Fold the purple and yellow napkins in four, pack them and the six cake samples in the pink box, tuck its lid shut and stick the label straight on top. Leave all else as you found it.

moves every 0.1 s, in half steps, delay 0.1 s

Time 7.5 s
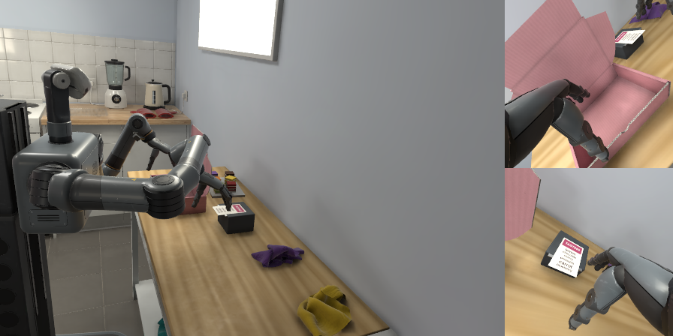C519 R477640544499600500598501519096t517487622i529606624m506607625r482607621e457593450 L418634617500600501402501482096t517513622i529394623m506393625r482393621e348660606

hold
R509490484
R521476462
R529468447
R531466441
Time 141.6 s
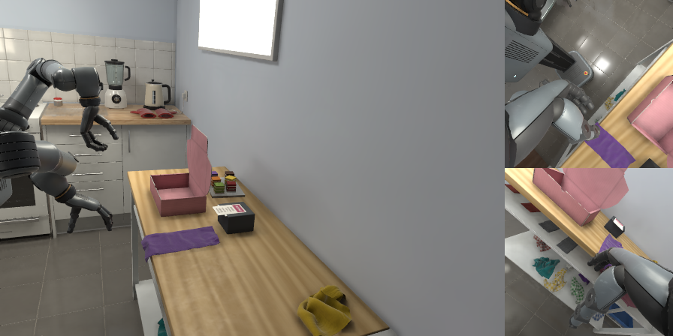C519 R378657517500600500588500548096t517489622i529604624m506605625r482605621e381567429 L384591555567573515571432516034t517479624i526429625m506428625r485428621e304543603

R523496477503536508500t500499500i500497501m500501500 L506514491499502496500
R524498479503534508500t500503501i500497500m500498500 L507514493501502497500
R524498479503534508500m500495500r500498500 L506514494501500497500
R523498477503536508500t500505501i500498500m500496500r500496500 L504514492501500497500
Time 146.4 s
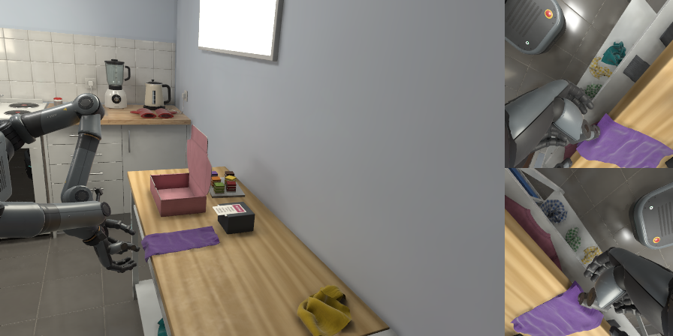C519 R420671499575530559477595481033t517523623i526572624m506573624r485573621e376592403 L410670529595529513529404504034t517479624i526428625m506428625r485428621e358569579

hold
hold
hold
hold
R505504504t500496500i500504500m500504500r500503500 L506502501t500504500i500497500m500496500r500496500
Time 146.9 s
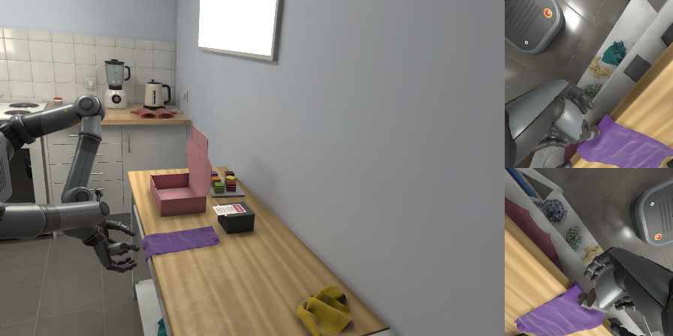C519 R420671500576529559477596482034t517522623i526572624m506572624r485573621e376593403 L410671529595529512529404504034t517479624i526428625m506428625r485428621e358570579

R510506508e508498512 L512504504t500502500i500498500m500498500r500498500
R513508508498500501500t500493500i501507500m500507500r499507500 L514506507t500507500i501493500m500493500r499493500
R513508508t500497500i500502500m500502500r500503500 L514504507502500499500t500502500i500498500m500499500r500499500
R511508509t500493500i501506500m500506500r499507500 L516504506t500506500i501494500m500494500r499494500
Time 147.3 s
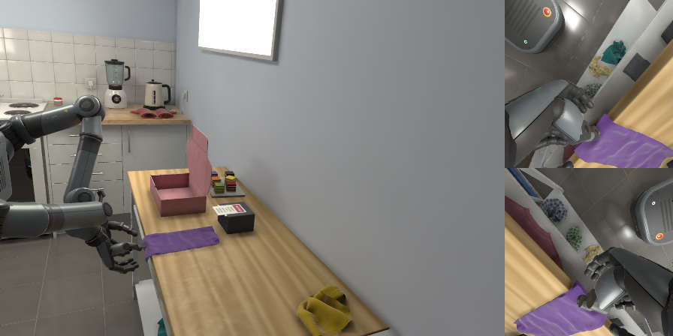C519 R422672501576530558477595482042t517518623i526576624m506576624r485576621e377593405 L412671530595529512529404504040t517481624i526425625m506425625r485425621e358571579

R513508508t500498500i500502500m500502500r500502500 L515504504t500501500i500499500m500499500r500499500
R513504508501498502500t500494500i501506500m500506500r499506500 L516502506t500507500i501494500m500493500r499493500
R513502508t500498500i500502500m500502500r500501500 L516502506t500501500i500499500m500499500r500499500
R514500507500500500500t500495500i500505500m500505500r500505500 L517500508t500506500i501494500m500494500r499494500
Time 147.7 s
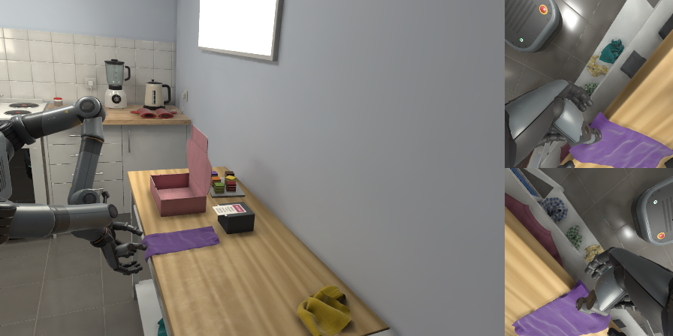C519 R425674503575530559476595482051t517513623i527581624m506581625r484581621e379594408 L416672531595529513529404503049t517486624i527420625m506420625r484420621e359571579

R516500509t500498500i500501500m500502500r500501500 L517498508t500502500i500498500m500498500r500499500
R514500510t500496500i500504500m500504500r500504500 L517498508t500506500i501495500m500495500r500495500
R513500508 L516500506
L511500505
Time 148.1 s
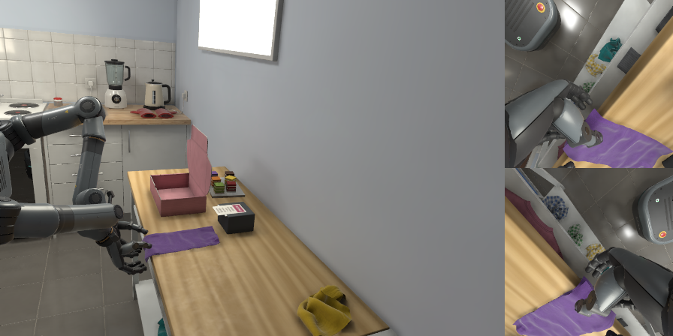C519 R428674505575530559476595481059t517509623i527584625m506585624r484585621e380595410 L420672532595529512529404503058t516490624i527416625m506416625r484416621e358571579

R503498501
hold
hold
R502500503500506500500i500499500m500499500r500499500 L504500499500494500500t500499500i500501500r500501500
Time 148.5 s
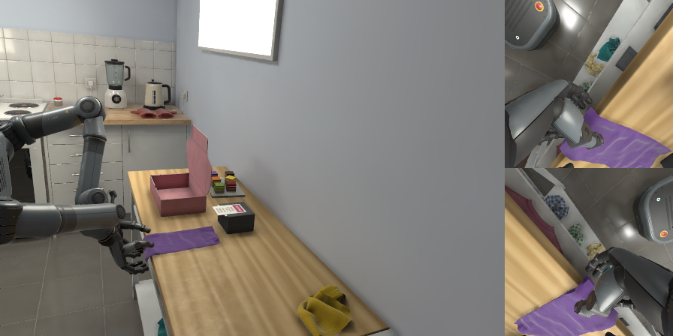C519 R429674505575530559476595482063t516507623i527586625m506587624r484587621e380595410 L421672533595529513529404503064t516494624i527414625m506414625r484413621e358572579

R505502504500512500500t500502500m500500501r500498500 L507500500500488500500t500497500m500501500
R506502506500514500500t500501500i500498500m500498500 L509498499500486500500t500499500
R504500507500514500500t500504500i500497500m500497500r500498500 L509498499500486500500t500496500i500502500m500502500r500505500
R501496504t500501500i500499500m500498499r500496500 L503494498t501486499i499508500m500505499
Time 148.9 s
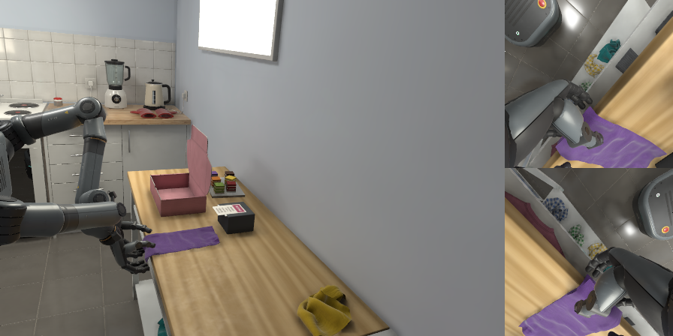C519 R430674506579530553475595483062t517508623i527586624m506586625r484585621e381596412 L422672533594529519528404505062t517492624i527414625m506414625r484414621e360572577

R498492501500504500500t501508500i500496500m500498500r501494500 L497490499t500496500i500504500m500505500
R499488498t500502500i500497500m500498500r500498500 L497488499t500497500i500505500m500505500r500505500
R498488497t500507500i499492500m500492500r500495500 L497490499t500497500i500505500m500507500r500505500
R496490498m500489500r500495500 L497492499t500497500m500505500r500505500
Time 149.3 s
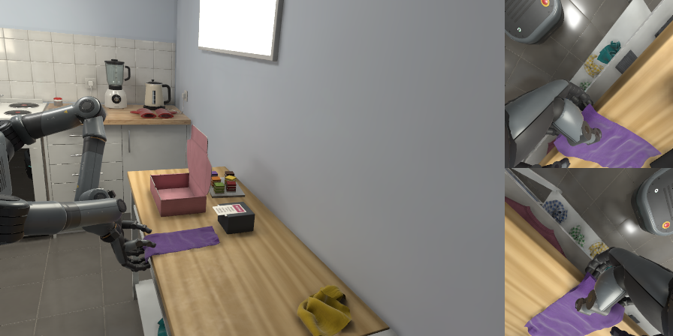C519 R430673506581530550474595484053t517513623i527582624m506583625r484581621e382596413 L423670533593529523528404506050t517485624i527420625m506419625r484419621e359571576

R497492499t500507500i499493500m500488500r501492500 L497492499500498500500t500494500i499507500m500507500r501507500
R497494499t500510500i499491500m500490500r501489500 L497494499t500491500i500501500m500506500
R497494499t500510500i500495500m500495500r501494500 L496494501t500496500r501506500
R497494499t500503500i500495500m500496500r500494499 L496494501t500496500m500505500r501506500
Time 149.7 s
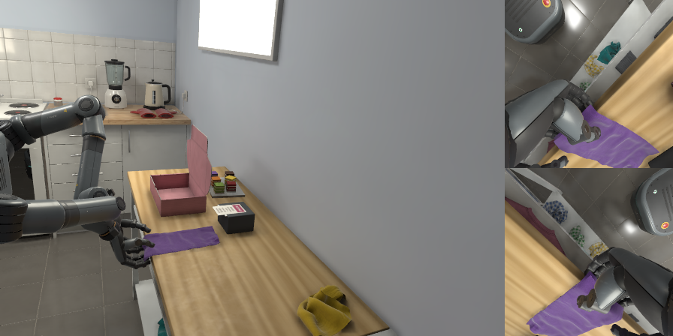C519 R430671506581530550474595484036t517519623i526574625m506571625r485573621e381595412 L422669533593529523528404506039t517480624i526422625m506427625r485427621e359570576

Rt500503500i500496500 Lt500498499i500503499m500501500r500504500
Rt500503499r501494500 L500500500t501489497i499508498m500503499
Rt501511498i500494499m500497499 Lt500499500i500503500m500502500r500501500
Rt501500500i500499500m500499500r500499500 Lt500500501i500504500
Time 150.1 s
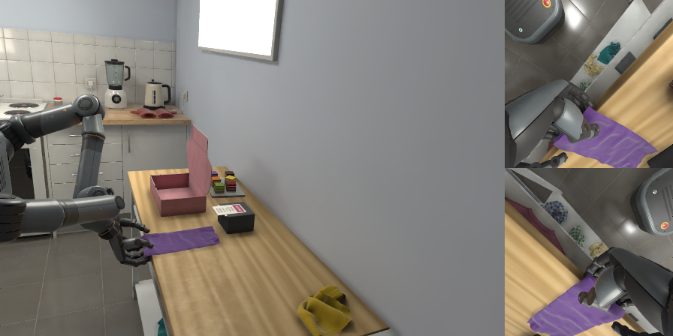C519 R429670505581530550474595484026t517525623i525568625m506567625r486567621e381595412 L422668533593529523528404506029t517474623i526426624m506430624r486432621e359569577

Rt500504499i500497499m500498499r500497500 Li500502501
Rt499496501i500502500m500502500r500503500 Li500504500m500501500
Rt499497501m500500501r500501500 Lt500499500i500502500r500501500
Rt500498501i500502501m500501501r500499500 L500500500t500491498i500504499m500503499r500504500
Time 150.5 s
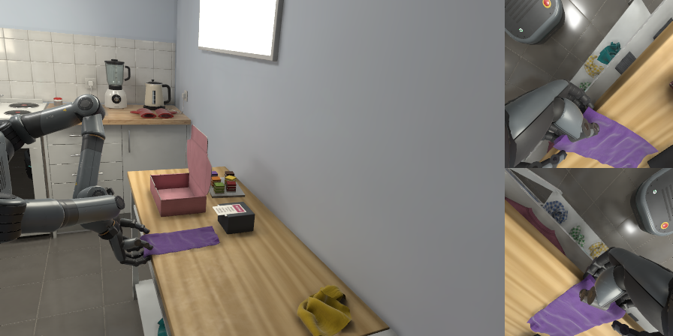C519 R429670505581530550474595484019t517530622i525565624m506565624r486564621e381595412 L422668533593529523528404506027t517474624i526429625m506432624r486433621e359569576

R497502499t501504499i500498500m500498500r500496500 L499500498t501483495i499509498m500505499
R496502498t500503500i500499500m500497499r500497500 L497502499t502477493i499512497m500507498
R498502497t500501500m500499500r500498500 L496502498t503475490i499515496m500508498r500502500
R499502498t500508498i500496499m500498499r500498500 L494502499t502481491i499512496m500507497r500503500
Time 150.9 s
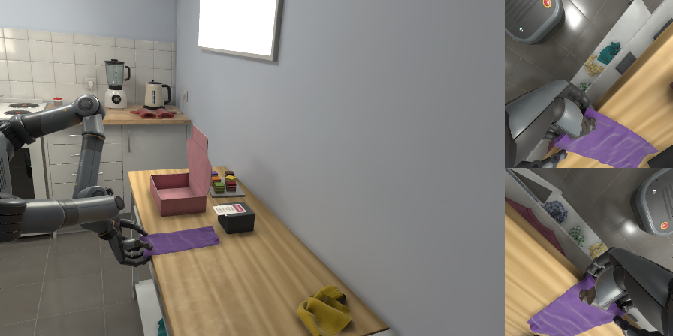C519 R429671505581530550474595484019t517530623i525565624m506565624r486562621e381595412 L421668533593529523528404506006t518459620i525437623m506437623r486436621e359570576

R496504498t500501500i500499500m500498500r500497500 L496504501t502486493i499510497m500507498r500504500
Rt500503500i500497500m500495500r500495500 Li499511496m500506498
Ri500498501r500495500 L498502501t502486494i499512496m500507498r500503500
Rt500502501m500496501r500494500
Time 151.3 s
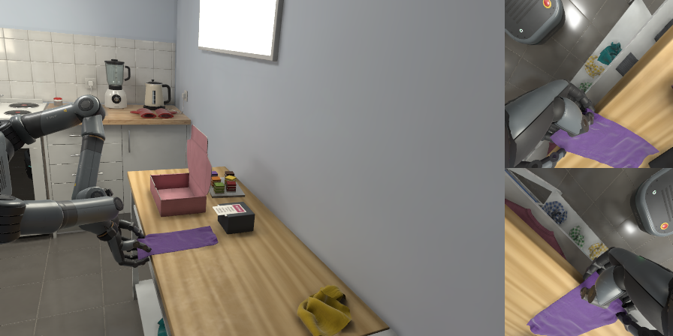C519 R428671505581530550474595484014t517533623i525563624m506562624r486559621e381595412 L421669533593529523528404506000t518453618i525439623m506441623r486440621e359570577

Ri500496500m500495500r501494500 Lt502485493i499513496m500507498r500502500
Rt500503500i500495500m500495500r501494500 Li499514495m500508497r500502500
Rt500504500i500495500m500494500r501494500 Lt503484492
Rt500505500i500495500m500495500 Li499514495m500509497r500502500
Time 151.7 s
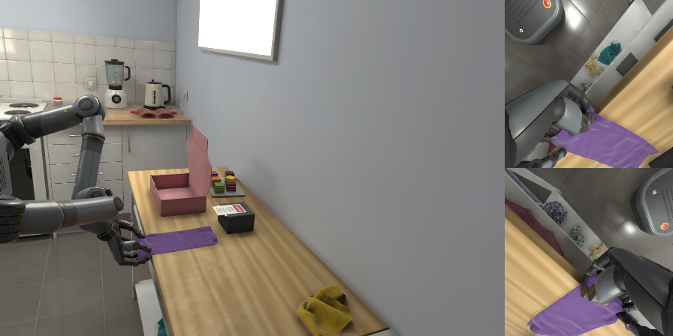C519 R428671505581530550474595484007t517535624i525559625m506556625r487552621e381595412 L420669533593529523528404506000t518452619i525440623m506441624r486442621e359570577

Ri500495500m500495500
Rt500504500i500495500m500494500
Rt500505500i499495500 Li499515494
Rt500506500i499494499 Lt503482491m500509496r500501500
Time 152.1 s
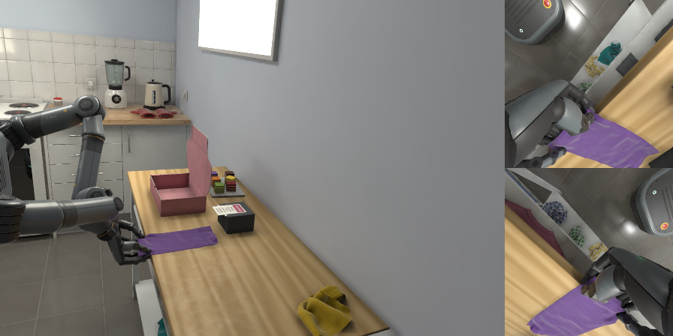C519 R428671505581530550474595484000t517538624i524554625m506551625r487548621e381595412 L420669533593529523528404506000t518453619i525440624m506442624r487444621e359570577

Rt500506499
Rt502517494i499489496m500493496
Rt503529487i499483493m500490494
R500498500t505536482i498479490m500487493 L500498500
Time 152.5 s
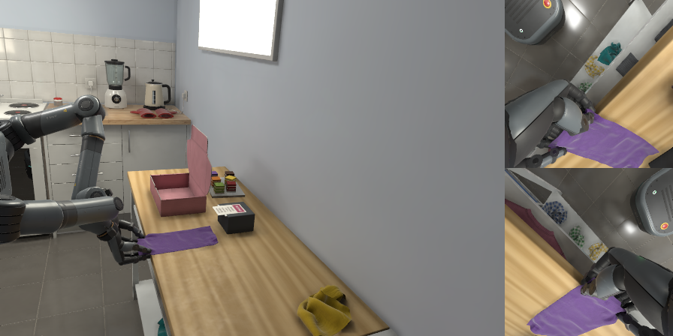C519 R428671505581530550474595484000t517538625i524552625m506550626r487548621e381595412 L420669533593529523528404506000t518453619i525440624m506442624r487445621e359570577

R497494499e500492500 L498494501
R497492499m500488493e499490498 L497492499
R499492498e499494498 L497492499
R499484498498500501500e498488497 L498484501499500503500
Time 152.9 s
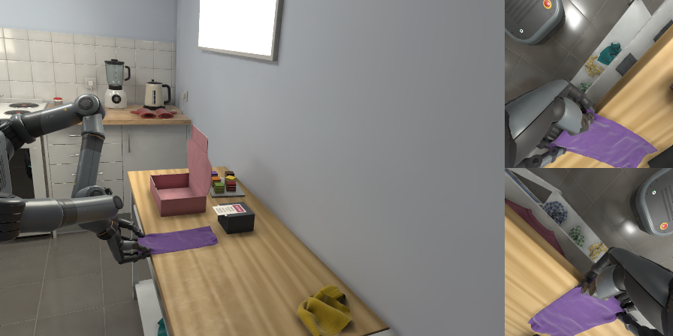C519 R428670505581530550474595484000t516540624i524551625m506550626r487548621e381594412 L420668533593529523528404506000t518453619i525440624m506442624r487445621e359569577

R500470500498500504500 L501468502498500504500
R500462500496500505500 L500460500499500506500
R501458502496500505500 L500460500499500506500
R501458502497500507500 L503460501497500507500
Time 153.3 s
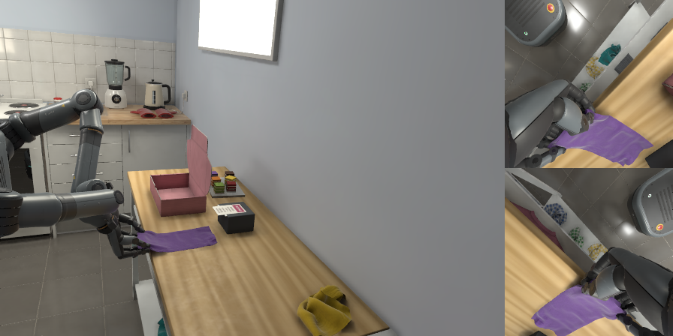C519 R428665505580533549472594483000t516540624i524551625m506550626r487548621e380591411 L420662533592532523531405507000t518452619i525440624m506442624r487445621e356564578

R503460501497500507500 L503460501498500508500e477464498
R501462502496500505500 L500460500500500507500
R500460500496500505500 L500460500499500506500
R501468502 L503470501
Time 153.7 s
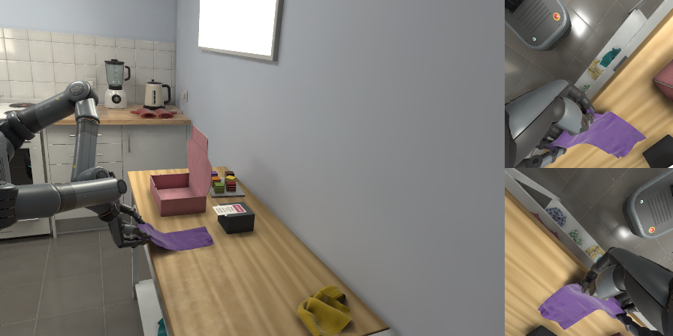C519 R428656505579538549468593480000t516541624i524551625m506550626r487548621e380587411 L420654533590537522536407509000t518452619i525440624m506442624r487445621e352557578

hold
hold
L500500500
R499500498
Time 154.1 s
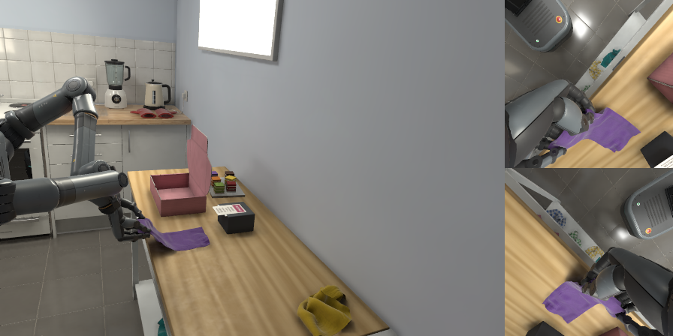C519 R429652505578539548467592479000t516541624i524551625m506550626r487548621e379586410 L420650533590538522537408509000t518452619i525440624m506442624r487445621e350555579

Re499490503
hold
hold
hold
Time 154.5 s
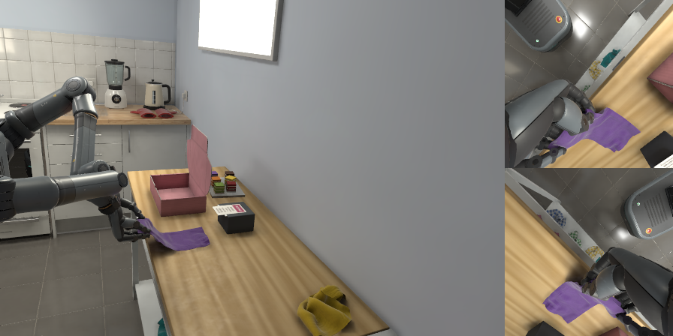C519 R428652505578539548467592479000t516541624i524551625m506550626r487548621e379584411 L420650533590538522537408509000t518452619i525440624m506442624r487445621e350555579

hold
R500480500498498504500 L500480500501502504500
R501460502496498505500 L501460502500502507500
R501450502496498505500 L501452502497502507500
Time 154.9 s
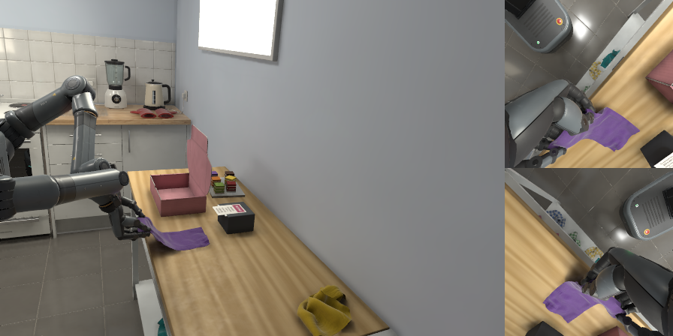C519 R429649505577541548465591478000t516541624i524551625m506550626r487548621e379584411 L420647533589540521539408509000t518452619i525440624m506442624r487445621e349554579

R500452500497498507500 L501452502499502506500
R503452501497498507500 L503452501499502506500
R503454501496498505500 L503454501499502506500
R503454501496498505500 L503454501500502507500e479480502
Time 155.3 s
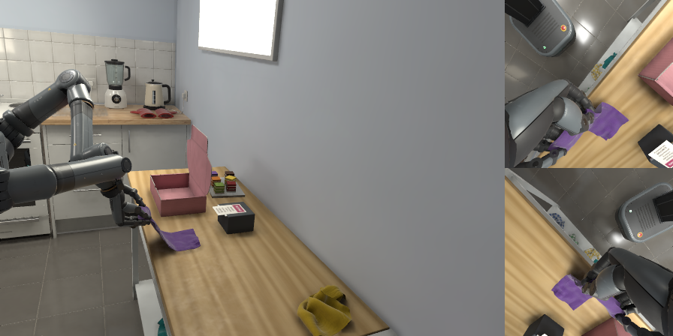C519 R429639505575546548461589475000t516541624i524551625m506550626r487548621e378580410 L420637533588545519543410510000t518452619i525440624m506442624r487445621e344549581

R503452501498498504500 L501452502500502507500
R500454500496498505500 L500452500499502506500
R500454500496498505500 L502454499497500507500
R501454502496498505500 L501454502498500508500
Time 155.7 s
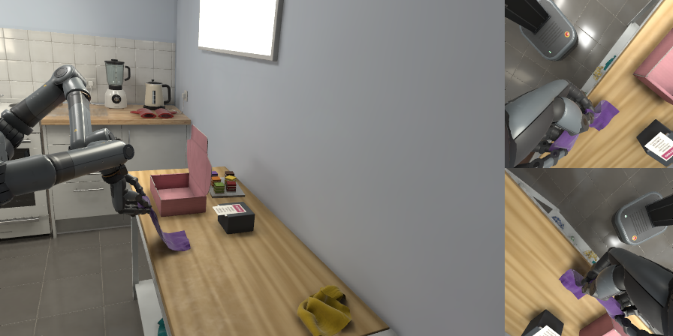C519 R429629505572550548459587472000t516541624i524551625m506550626r487548621e378577411 L420627533585549517548413510000t518453619i525440624m506442624r487445621e340546582

R503456501496498505500 L501456502499502506500
R497460499498500504500 L496462498501502504500e488488501
R491468497499500503500 L492468496499500503500e488486496
R487472494 L488470493499500503500
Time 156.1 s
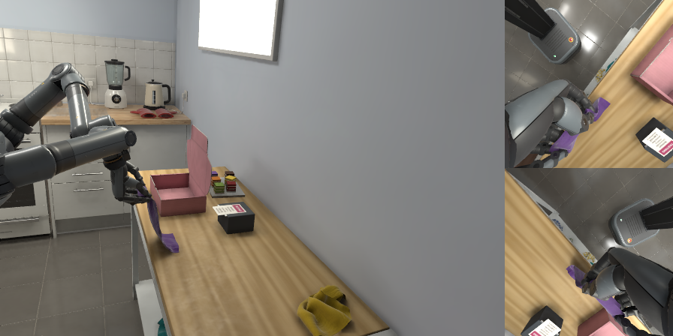C519 R429620505570554548456584470000t516541624i524551625m506551626r487548621e377574412 L420618533583553515552415510000t518453619i525440624m506442624r487445621e337544584

R487472494498500501500 L487470494
R488470496497500502500 L488472496499500503500
R488470496 L488472496
R488472496499500503500 L488472496499498503500
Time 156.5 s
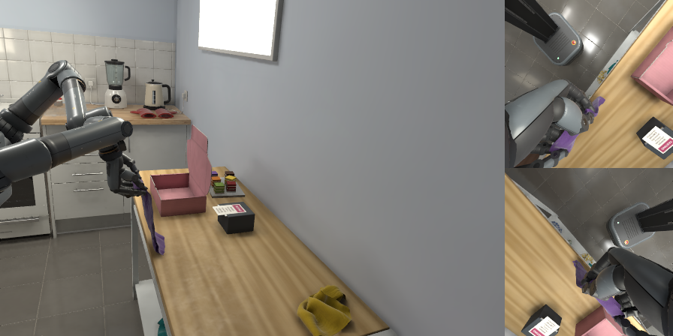C519 R426614504569555547455584468000t516541624i524551625m506551626r487548621e376572412 L417612531582555515554416511000t518453619i525440624m506442624r487445621e334542584

R487472494499500503500 L487472494
R488472493499500503500 L488470493499500503500
R488474496499500503500 L489474495
R493482497 L493484497501500502500
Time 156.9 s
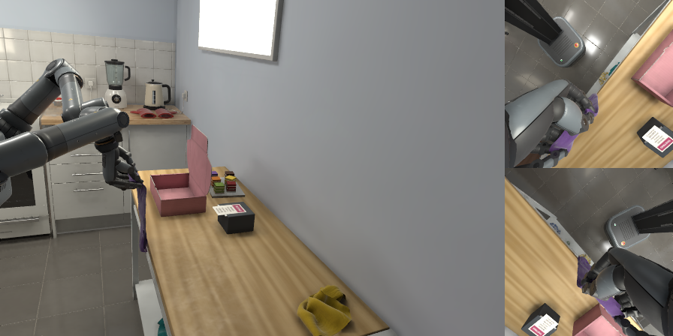C519 R423608503568557547453583468000t516541624i524551625m506551626r487548621e375570411 L414605530581556515555417511000t518453619i525440624m506442624r487445621e332541584

hold
hold
R500502500
hold
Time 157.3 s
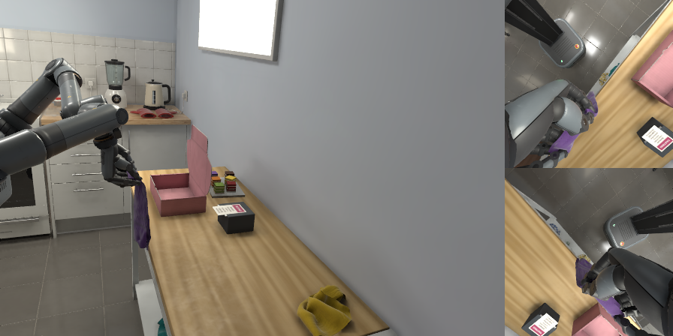C519 R423606502567557547453582468000t516541624i524551625m506551626r487548621e374569411 L414604530581557515556418511000t518453619i525440624m506442624r487445621e332540584

hold
hold
hold
hold
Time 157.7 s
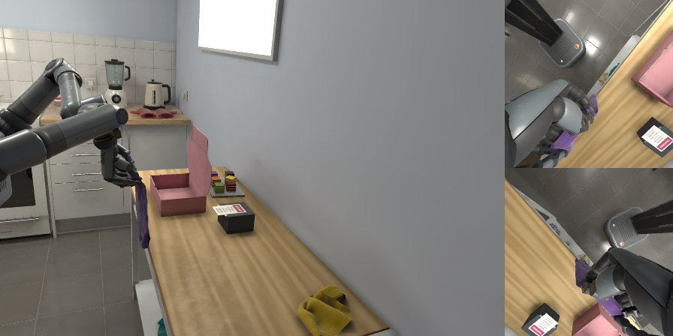C519 R423606503567557547453582468000t516541624i524551625m506551626r487548621e374569411 L414604530581557515556418511000t518453619i525440624m506442624r487445621e332540584

hold
hold
hold
hold
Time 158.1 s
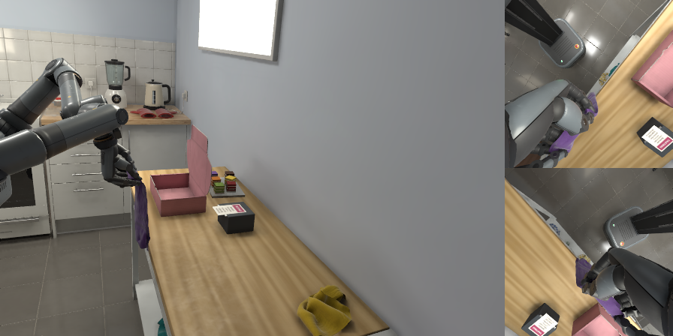C519 R423606503567557547453582468000t516541624i524551625m506551626r487548621e374569411 L414604530581557515556418511000t518453619i525440624m506442624r487445621e332540584

hold
hold
hold
hold
hold
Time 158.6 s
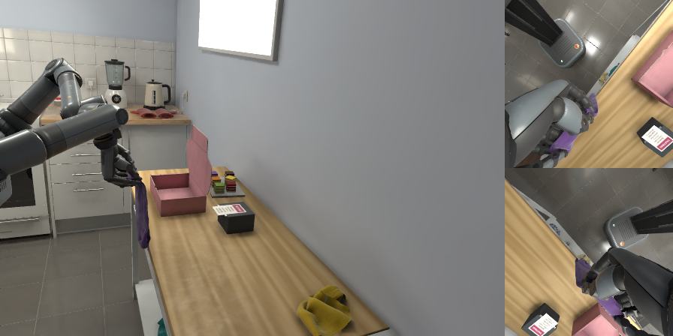C519 R423606503567557547453582468000t516541624i524551625m506551626r487548621e374569411 L414604530581557515556418511000t518453619i525440624m506442624r487445621e332540584

hold
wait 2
R500502500
R500510500 L501510502e498498497
R503520501e501500502 L501520502e502500496
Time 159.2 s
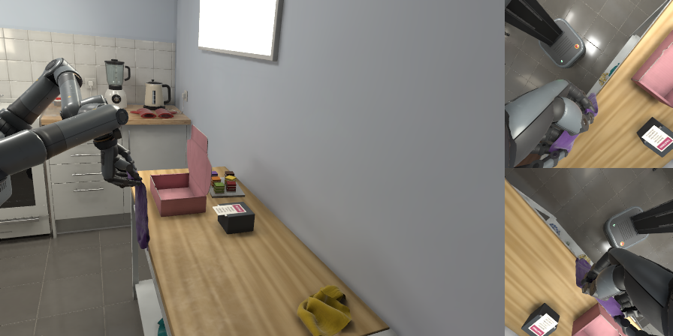C519 R423607503567557547453582468000t516541624i524551625m506551626r487548621e374569411 L414605530581557515556418511000t518453619i525440624m506442624r487445621e332540584

R504524502 L503524501e506504498
R504522502 L506524501e507504500
R511518505 L511520505
R520510508 L518512509
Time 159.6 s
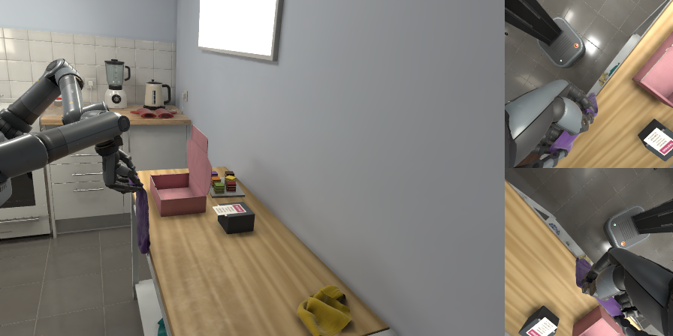C519 R424612503567557547453582468000t516541624i524551625m506551626r487548621e375570411 L415610530581557515556418511000t518453619i525440624m506442624r487445621e333541584

R523508509 L524508511
R523508509 L524508511
R523506509 L523506509
R524504511 L523504509
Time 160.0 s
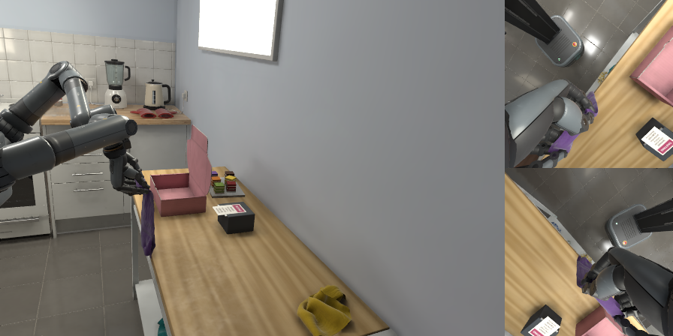C519 R429614505567557547453582468000t516541624i524551625m506551626r487548621e377571413 L420612533581557515556418511000t518453619i525440624m506442624r487445621e335543583

R524504511 L524504511
R524504511 L524504511
R524506511 L524504511e508504494
R523506509 L523504509e508504494
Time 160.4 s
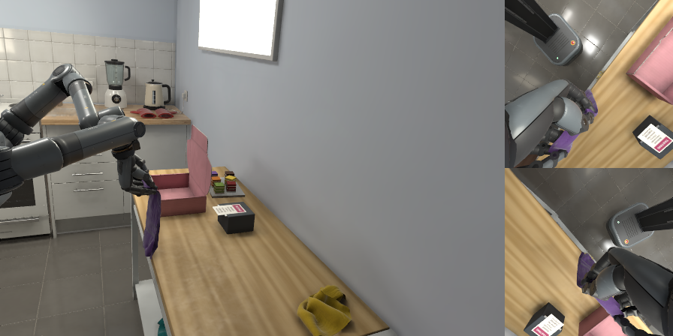C519 R434615507567557547453582468000t516541624i524551625m506551626r487548621e379572417 L425613535581557515556418511000t518453619i525440624m506442624r487445621e338545583

R522506507499500498500 L523506509e509506496
R522508507 L520510508
R521512510 L521512510
R521512510 L521512510
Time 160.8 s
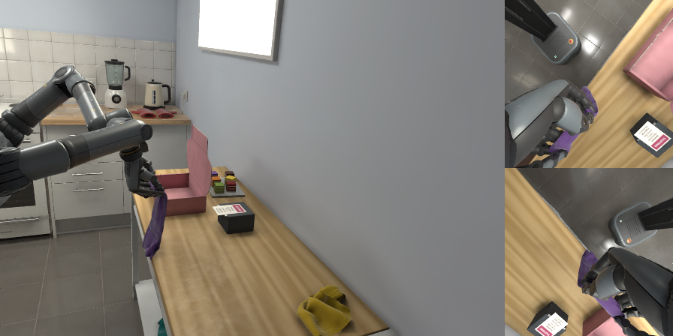C519 R439617509568557547453582467000t516541624i524551625m506551626r487548621e381573420 L430615537581557515556418511000t518453619i525440624m506442624r487445621e340546582

R520510508 L520512508
R520512508 L519514507
R519516507 L519514507
R517518508 L517518508
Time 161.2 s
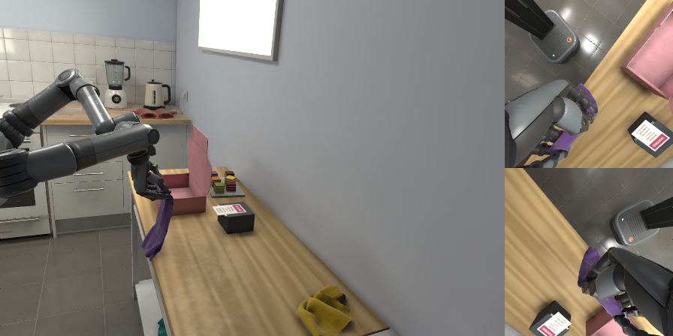C519 R444619511568557547453582467000t516541624i524551625m506551626r487548621e382575424 L434617539581557515556418511000t518453619i525440624m506442624r487445621e343548581

R517518508 L517520508
R517520508 L517520508
R516520506 L516520506e510508493
R515518504 L516516506e508506494
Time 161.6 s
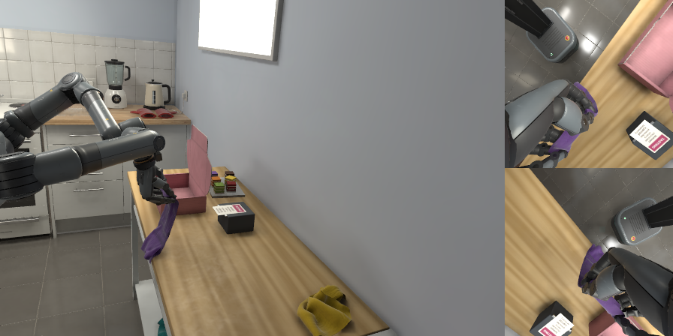C519 R448624513568557547453582467000t516541624i524551625m506551626r487548621e384577426 L439622541581557516556418511000t518453619i525440624m506442624r487445621e346551581

R509510503 L509508503e505504497
hold
hold
hold
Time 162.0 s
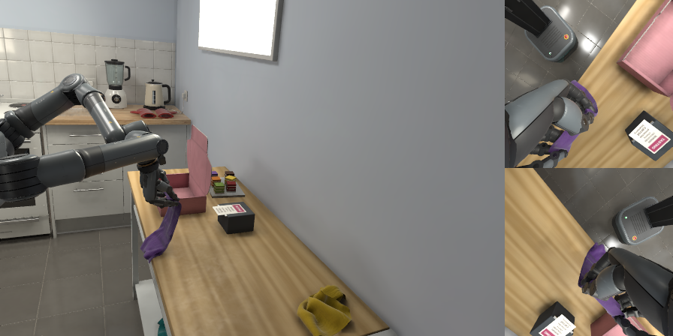C519 R450626513568557547453582467000t516541624i524551625m506551626r487548621e385579428 L440624541581557515556418511000t518453619i525440624m506442624r487445621e347552580

hold
hold
R507502503 L508502504
R514502507 L514502507
R518502509 L517504508
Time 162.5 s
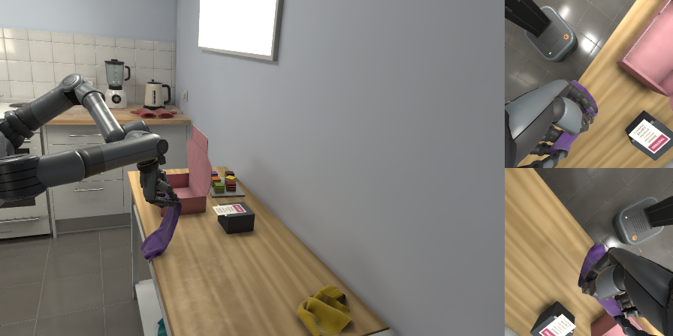C519 R450626513568557547454582468000t516541624i524551625m506551626r487548621e385579428 L441624542581557515556418511000t518453619i525440624m506442624r487445621e347553580

R518502509 L520504508
R519502507 L519502507
R516502506 L517502508
R516502506 L517504508
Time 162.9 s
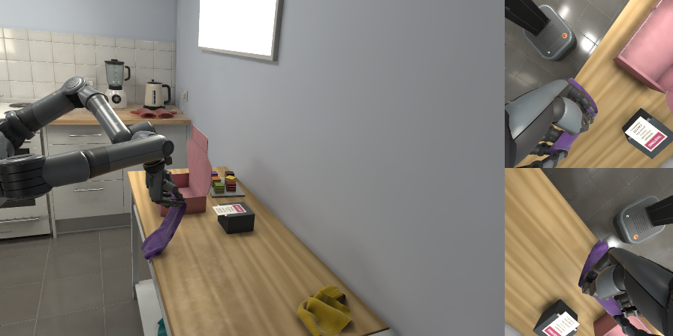C519 R454626515568557547453582467000t516541624i524551625m506551626r487548621e386580432 L445624543581557515556418511000t518453619i525440624m506442624r487445621e349555579

R517502508 L516502506
R511502505 L511500505
hold
hold
